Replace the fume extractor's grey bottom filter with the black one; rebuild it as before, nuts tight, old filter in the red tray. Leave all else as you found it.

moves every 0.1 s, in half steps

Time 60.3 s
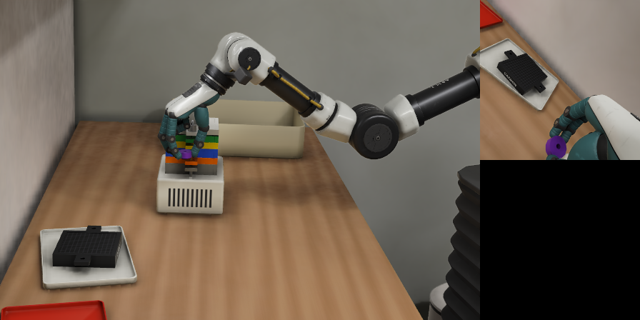C517 R480617630500600500404500473019t515530624i524563625m507565625r490543555l478542551e573602639

R501602474501530502500
R500610477501530502500
R498608479501530502500
R501598485500522500500
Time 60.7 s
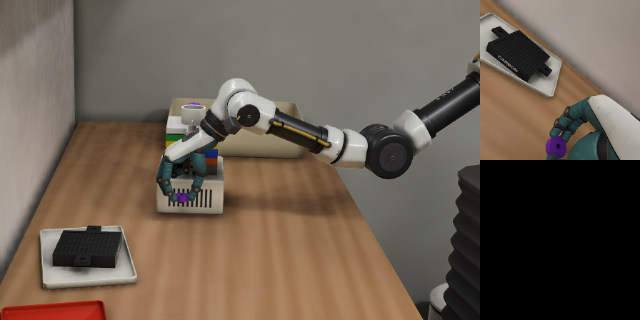C517 R479636626500600500400500492019t515530624i524563625m507565625r490543555l478542551e579610634

R503580490
R503556497
R504538499
R502516499
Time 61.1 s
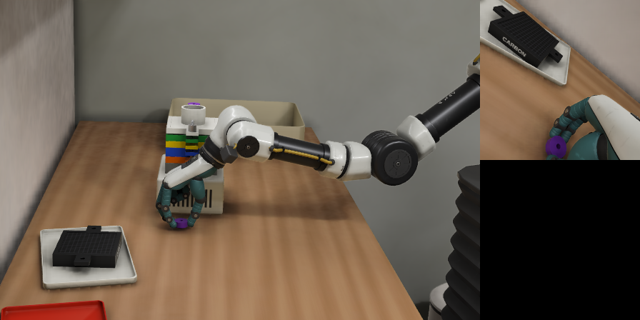C517 R479650625500600500400500496019t515530624i524563625m507565625r490543555l478542551e582613633

R502504499
hold
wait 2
R502496499t502514496i498494499m499493498
Rt501506498i499497499m500497499
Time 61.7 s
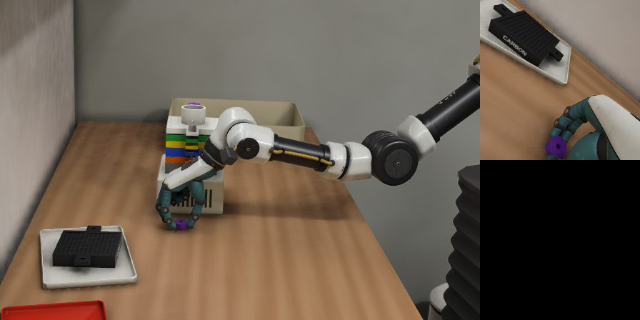C517 R479650625500600500400500496019t515530624i524563625m506565625r490543555l478542551e582613633

Rt500499500i500501500m500501500
R502492499t500497500i501502500m500503500
R504472499t500496500i501504500m500505500
R504448499t500493500i500508500m500507500r500499502l500499501
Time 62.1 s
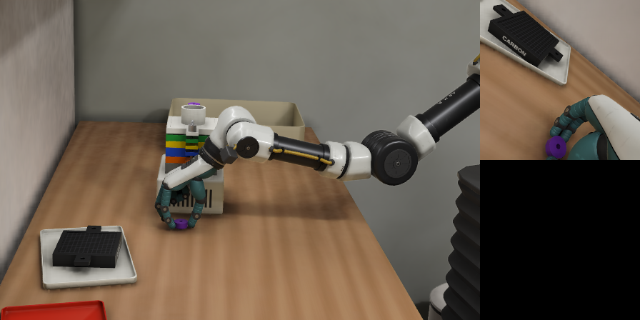C517 R479649625500600500400500496025t515527624i525566625m506568625r490543555l478542551e582613633

R503426497m500505500r500498506l501498505
R501416497r500499505l501497505
R502412499i499501500r500499507l500499504
R502414499l500500503
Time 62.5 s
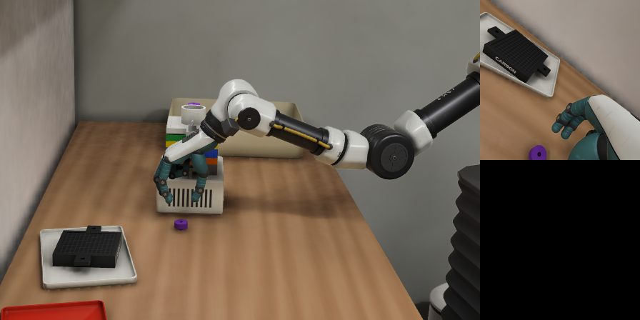C517 R479634625500600500400500496037t515521624i524573625m506573625r490541561l478539556e579609632

R504414499r500499504l500500503
R504414499r500500502l501500502
R503416503500502500500
R502420512500506500500r500500501l501500501
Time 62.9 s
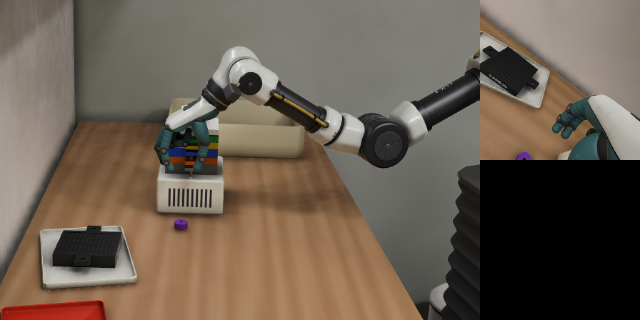C517 R479618625500600500400500496037t515521624i524572625m506573625r490540565l479540558e575603632

R502428527500518500500
R503438542500530500500
R505446552502538499500
R505448558502542499500
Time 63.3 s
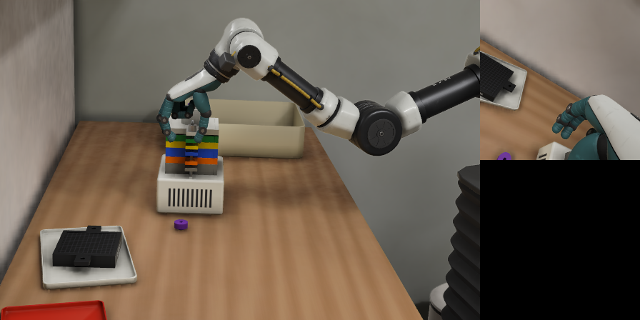C517 R479606633500600500401500514037t515521624i524572625m506573625r490540566l479540559e572597633

R504450561500542500500
R505452562500542500500
R504460561500540500500
R504470561500540500500
